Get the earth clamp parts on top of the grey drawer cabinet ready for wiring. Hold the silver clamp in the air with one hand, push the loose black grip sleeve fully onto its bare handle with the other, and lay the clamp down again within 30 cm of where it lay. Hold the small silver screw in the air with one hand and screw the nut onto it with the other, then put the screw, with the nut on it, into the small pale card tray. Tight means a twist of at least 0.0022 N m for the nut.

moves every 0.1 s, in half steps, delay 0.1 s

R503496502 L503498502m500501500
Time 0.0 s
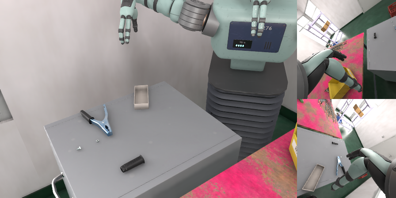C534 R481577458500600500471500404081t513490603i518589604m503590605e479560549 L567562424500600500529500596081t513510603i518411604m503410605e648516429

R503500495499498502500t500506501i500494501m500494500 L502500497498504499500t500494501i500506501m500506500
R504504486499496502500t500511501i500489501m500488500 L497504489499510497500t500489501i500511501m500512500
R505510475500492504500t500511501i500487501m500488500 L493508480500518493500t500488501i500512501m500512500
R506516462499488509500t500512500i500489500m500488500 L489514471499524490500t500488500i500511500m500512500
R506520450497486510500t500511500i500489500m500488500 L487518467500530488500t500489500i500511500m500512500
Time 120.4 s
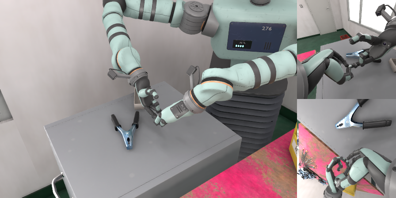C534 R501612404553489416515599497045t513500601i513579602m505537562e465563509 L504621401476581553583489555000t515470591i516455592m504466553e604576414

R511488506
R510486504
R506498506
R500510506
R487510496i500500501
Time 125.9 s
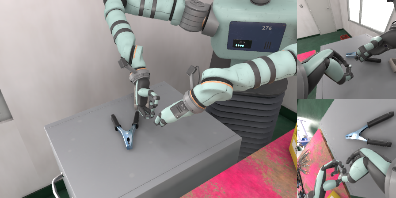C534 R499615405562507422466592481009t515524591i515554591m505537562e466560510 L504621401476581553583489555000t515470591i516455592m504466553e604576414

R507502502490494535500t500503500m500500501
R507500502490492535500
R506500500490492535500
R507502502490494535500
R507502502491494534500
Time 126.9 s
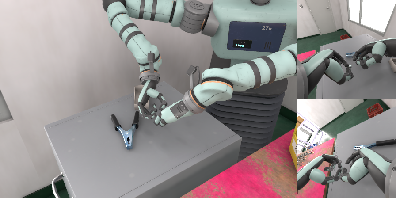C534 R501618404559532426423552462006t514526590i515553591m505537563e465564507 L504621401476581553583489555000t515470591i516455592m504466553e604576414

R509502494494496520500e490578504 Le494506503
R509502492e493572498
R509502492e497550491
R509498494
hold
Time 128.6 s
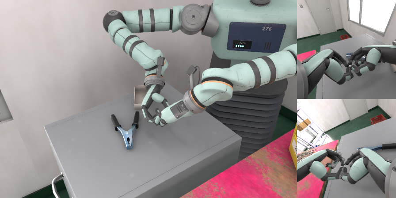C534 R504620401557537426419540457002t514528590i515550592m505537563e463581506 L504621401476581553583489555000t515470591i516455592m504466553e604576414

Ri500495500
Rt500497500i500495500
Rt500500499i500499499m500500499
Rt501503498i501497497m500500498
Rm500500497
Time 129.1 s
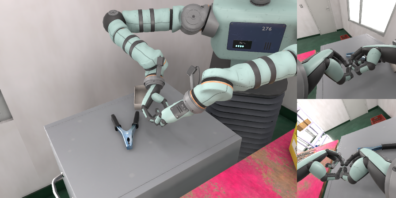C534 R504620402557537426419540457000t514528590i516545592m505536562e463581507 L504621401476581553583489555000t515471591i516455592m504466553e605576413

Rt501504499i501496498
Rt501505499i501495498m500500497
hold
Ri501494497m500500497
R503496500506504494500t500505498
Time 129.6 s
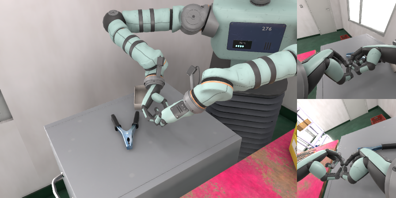C534 R504620402557537426419540457000t515530590i516546592m505537558e463581507 L504621401476581553583489555000t515471591i516455592m504466553e605576413

R504496501514510483500
R504498501519512476500m500500498
R503498500519512473500
R503496500520514472500
R503496503522514473500t501505497m500501498
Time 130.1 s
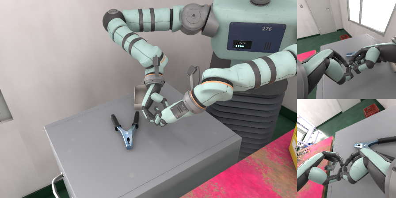C534 R504620402557536426424557470000t515530591i516546592m506537555e463580505 L504621400476581553583489555000t515471591i516455592m504466553e605576414

R504496501522512473500
R503496500522514473500
R503496500516510479500
hold
R503496500501502499500
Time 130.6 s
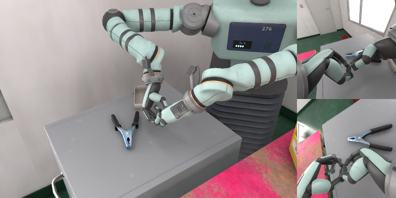C534 R504620402557537426438578491000t515529590i516545592m506538553e463579502 L504621400476581553583489555000t515470591i516455592m504466553e604576414

hold
hold
R504496501509504489500
R504496501517510478500
R503496500520514475500
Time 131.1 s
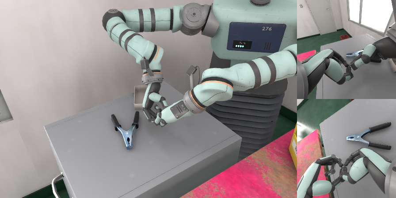C534 R504620402557537426441581495000t515529590i516545592m506538553e463579502 L504621401476581553583489555000t515470591i516455592m504466553e604576414

R503496500520514475500
R503496500520512472500
R504496501519512473500
R504496501513508485500
hold
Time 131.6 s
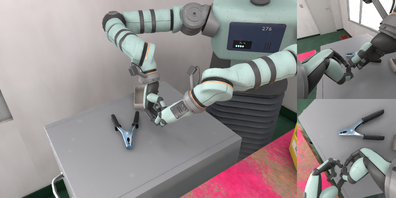C534 R504620402557536426464592517000t515529590i516545592m506538553e463580499 L504621401476581553583489555000t515470591i516455592m504466553e604576414

R501496501500500500500
hold
hold
R503496500509506489500
R503496500517512478500
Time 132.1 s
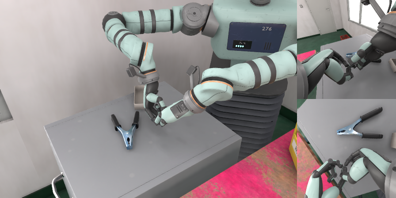C534 R504620402557537426466592520000t515529590i516545592m506538553e463580499 L504621401476581553583489555000t515470591i516455592m504466553e605576414

R503496500522514473500
R504496501520514472500
R504496501520514472500
R503494500522514473500
R503494500522514473500t501506497i500495498m500500499
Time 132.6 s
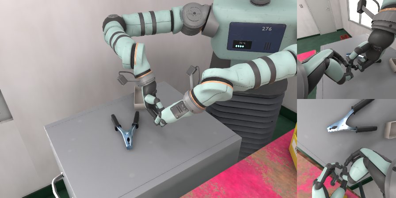C534 R504620402556537426493592540000t515529590i516545592m506538553e464582496 L504621401476581553583489555000t516470591i516455592m504466553e604576414

R503496500520514472500
R503496500520514472500
R503496500519512473500
R503496500512506486500
R503496500504502496500
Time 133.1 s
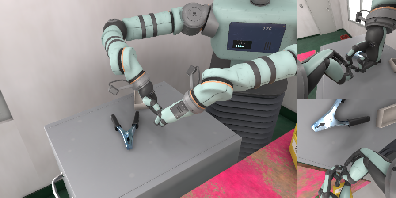C534 R504620402557536426522580556000t515529590i516546592m506538552e464585493 L504621400476581553583489555000t515470591i516455592m504466553e604576414

hold
hold
R503496503507506490500
R503496503516510479500
R503496500520512475500
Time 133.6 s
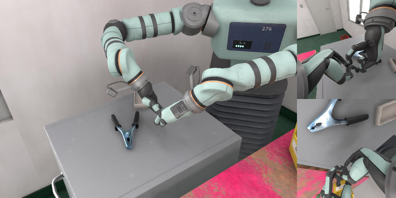C534 R504619402556537426527576559000t515529590i515546593m506538552e464586493 L504621401476581553583489555000t515470591i516455592m504466553e604576414

R503496500520514475500i501494496
R503496500519514473500
R503496500516512476500
R503496500512506486500t500505499
R503496500504502496500
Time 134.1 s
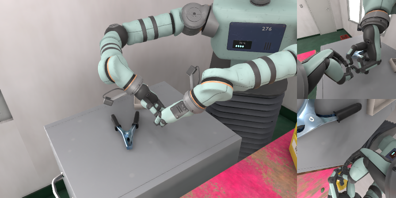C534 R504619402556537426551555566000t515531589i516545592m506538552e465590491 L504621400476581553583489555000t516470591i516454592m504466553e604576414

hold
hold
Rt501502499i501497498
Rt501500500i500499500
Rt500499500i500501500
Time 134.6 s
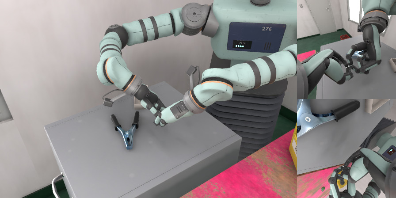C534 R505619402556537426553553567000t514532590i516545592m506538552e465590491 L504621401476581553583489555000t515470591i516454592m504466553e604576414

Rt500498500i500502500
Rt500497500i500503500
Rt500496500i499503500
Rt500493500i499506499m500499504
Rt500496500m500499505
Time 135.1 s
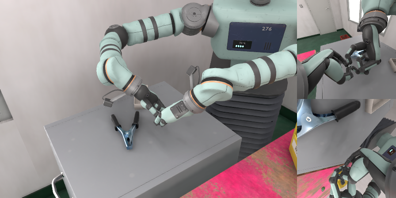C534 R504619401556537426553553567001t514529590i515548592m506538552e465590491 L504621401476581553583489555000t515470591i516454592m504466553e605576414

R503496503m500500505
Rm500500505
Rm500500505
hold
hold
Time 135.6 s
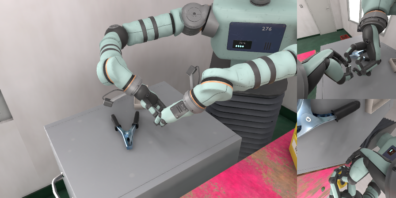C534 R505619402556537426553553567007t514525590i515553591m506537560e465590491 L504621401476581553583489555000t515470591i516454592m504466553e605576414

R500496506491494511500
R498496507483488522500
R500496506481488527500m500500501
R503496503481488527500
R503498503481486527500
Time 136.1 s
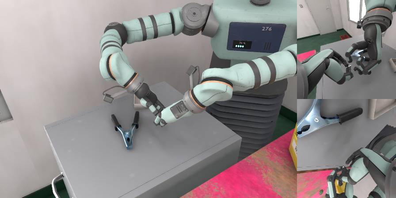C534 R504619402557537426540566564007t514525590i515553591m506537562e465588492 L504621401476581553583489555000t515470591i516454592m504466553e605576414

R501498501481486527500
R503498500481488527500
R504498501481488527500
R503498503481486527500
R501496501481486527500
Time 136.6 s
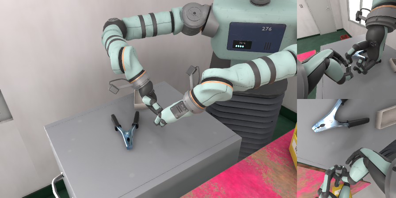C534 R504620402556538427514583554007t514525590i515553591m506536562e464584494 L504621401476581553583489555000t515470591i516454592m504466553e604576414

R501496501480488525500
R503498503480488525500
R503498503480486525500
R501496501480486525500
R501496501481488527500
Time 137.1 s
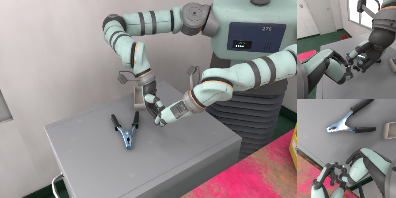C534 R504620402557538427486592537007t514525590i515553591m506536562e464582497 L504621401476581553583489555000t515470591i516454592m504466553e604576414

R501498501481488527500
R501498501480488525500
R501496501480486525500
R501496501481486527500
R503498503481488527500
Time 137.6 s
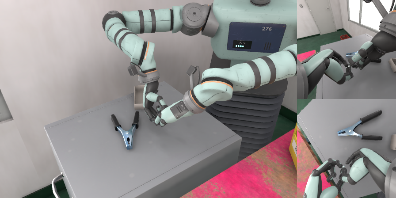C534 R504620402557538427460590516007t514525590i515553591m506536562e463579500 L504621401476581553583489555000t515470591i516454592m504466553e604576414

R503498503480488525500
R501496501480486525500
R501496501480486525500
R501498501480488525500
R501498501480488525500
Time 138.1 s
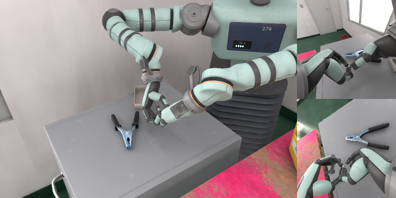C534 R504620402557538427438578493007t514525590i515553591m506536562e463578503 L504621401476581553583489555000t515470591i516454592m504466553e604576414

R501496501480488525500
R503496500481486527500
R503496500481486527500
R503498500480488525500
R503498500481488524500
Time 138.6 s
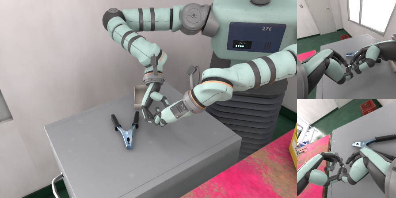C534 R504620402557539427423557471007t514525590i515553591m506536562e463579505 L504621401476581553583489555000t515470591i516454592m504466553e604576414

R503498500488492514500e500504500
hold
hold
hold
hold
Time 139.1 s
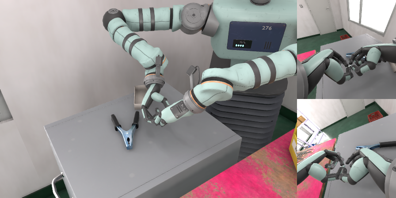C534 R504620402557538427420546462007t514525590i515553591m506536562e463579506 L504621401476581553583489555000t515470591i516454592m504466553e604576414

hold
R503496500
R504498499
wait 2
R501496501
hold
Rt500502500i500498500
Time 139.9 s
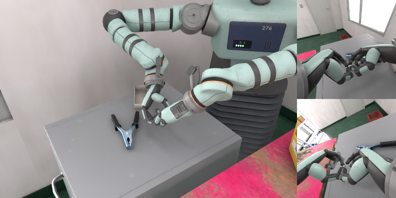C534 R504621401557538427420546462007t514525590i515553591m506536562e463580505 L504621401476581553583489555000t515470591i516454592m504466553e604576414

Rt500504500i500495500
hold
Ri500495500
Ri500495500
Rt500502500i500495500
Rt500503501i500495500
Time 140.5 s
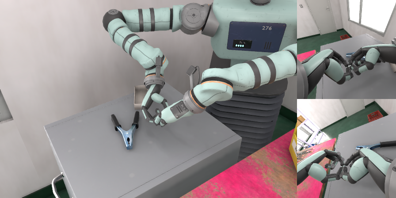C534 R504621401557538427420546462000t514529590i515546592m506536562e463580505 L504621401476581553583489555000t515470591i516454592m504466553e604576414

Rt500504501i500500499
Rt501501499i501498498
Rt501503497i501496497m500500498
Rm500500497
Rt501504498i501494498
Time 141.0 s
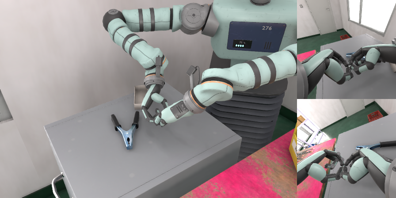C534 R504621401557538427420546462000t515530590i516546592m506537562e463580506 L504621401476581553583489555000t515470591i516454592m504466553e604576414

Ri501495498m500500497
Rm500500497
hold
R503496500501502499500i500496498m500500497
R504496501509506489500
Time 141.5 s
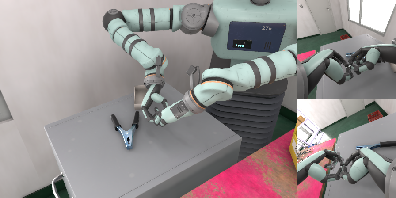C534 R504621401556538427420546462000t515529590i516545592m506537557e463580506 L504621401476581553583489555000t515470591i516455592m504466553e604576414

R504496501516512479500
R504496501520514475500i501495497m500501498
R504496501522514473500t500505498
R503496503520514472500m500501498
R503496503520514472500
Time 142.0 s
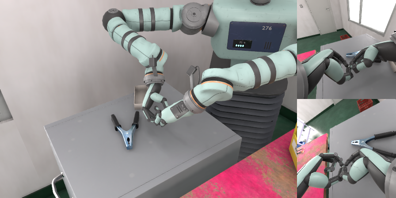C534 R504621402556538426429567480000t514529590i516545592m506538554e463579503 L504621401476581553583489555000t515470591i516455592m504466553e604576414

R503496500522514473500
R503496500522514473500i501496498
R504498501522514473500
R504496501520512475500i501495497
R501496501510506485500t502506497
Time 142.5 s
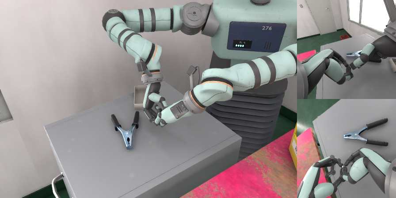C534 R504621402556538427448585505000t514529591i516545592m506538553e463579501 L504621401476581553583489555000t515470591i516455592m504466553e604576414

R501496501503502494500
hold
Ri501496498
Rt501504498i500497499
Rt500501499i500499499
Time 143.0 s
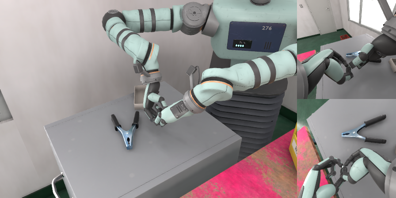C534 R504620402557538427452587508000t514529591i516545592m506538553e463579500 L504621401476581553583489555000t515470591i516454592m504466553e604576414

Rt500499500i500501500
Rt500498500
Rt500498500i500502500
Rt500497500i499503500
Rt500495500i499507500m500500501
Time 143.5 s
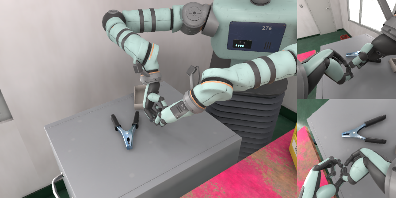C534 R504620402557538427452587508002t514528590i516547592m506538553e463579500 L504621401476581553583489555000t515470591i516455592m504466553e604576414

Rt500496500m500499504
Rm500498506
Rm500499506
Rt501501500m500500505
Rt501502500
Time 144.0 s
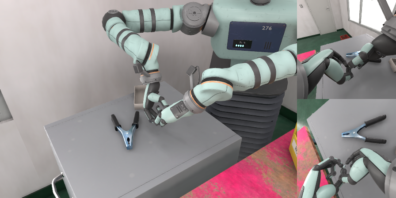C534 R504620402557538427452587508009t514523590i515553592m506536559e463579500 L504621401476581553583489555000t515470591i516455592m504466553e604576414

hold
R503496503509506492500m500500501
R501494504516512482500
R503494503519512476500
R503496500517512475500
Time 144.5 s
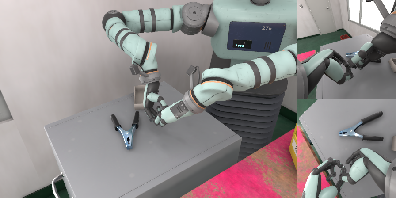C534 R504620402556538426461590518007t515525590i515553592m506536562e463579499 L504621401476581553583489555000t515470591i516455592m504466553e604576414

R503496500519512476500
R503496503519514476500
R504494501519514476500
R503496500519512476500
R501496501517512478500
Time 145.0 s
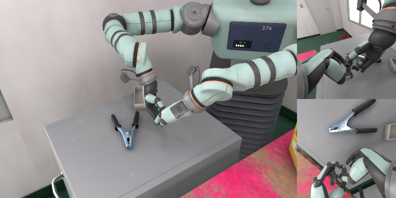C534 R504620402556538426487592538007t515525590i515553592m506536562e464581496 L504621401476581553583489555000t515470591i516455592m504466553e604576414

R501496501516512479500
R503496503512506486500
hold
R503496500500500500500
hold
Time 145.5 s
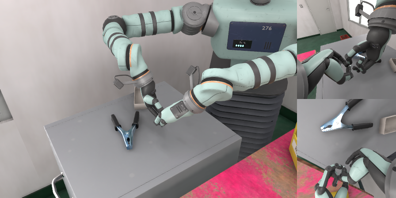C534 R504620402556539427501588547007t515525590i515553592m506536562e464583495 L504621401476581553583489555000t515470591i516455592m504466553e604576414

hold
hold
R503498503497500503500
R503498503496498507500
R503496503491496511500
R504496501487496515500
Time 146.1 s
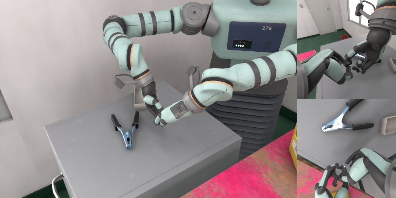C534 R504620402556539426499589546007t515525590i515553592m506536562e464582495 L504621401476581553583489555000t515470591i516455592m504466553e604576414

R504498501490496513500
R504498501494496508500
hold
hold
Rt500502500i500497500
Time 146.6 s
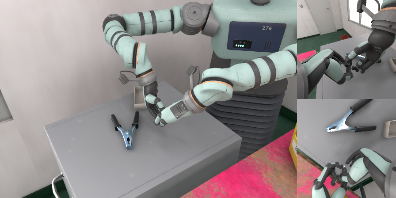C534 R505620402555538425489591539007t515525590i515553592m506536562e464582496 L504621401476581553583489555000t515470591i516455592m504466553e604576414

Rt500504500i501495500
hold
Rt500503500i501495500
Rt500503500i500495500
Ri500495500
Rt500499499i500499499
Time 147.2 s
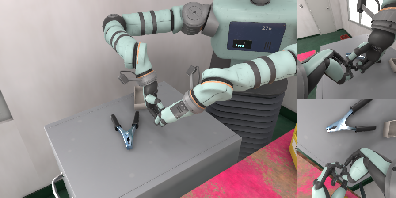C534 R505620402555538425489591539000t515529591i516546592m506536562e464582496 L504621401476581553583489555000t515470591i516455592m504466553e604576414

Rt500502498i500498498m500500499
Ri501497498m500500497
Rt501505498i501496498
Ri501495498m500500497
Rt501506498i501495497m500500497
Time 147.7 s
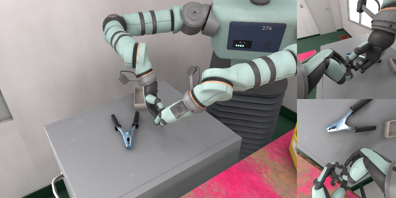C534 R505620402555538426489591539000t515529590i516545592m506537560e464582496 L504621401476581553583489555000t515470591i516455592m504466553e604576414

hold
Rm499498499
Rm499498499
Rm499498499
Rm500498500
hold
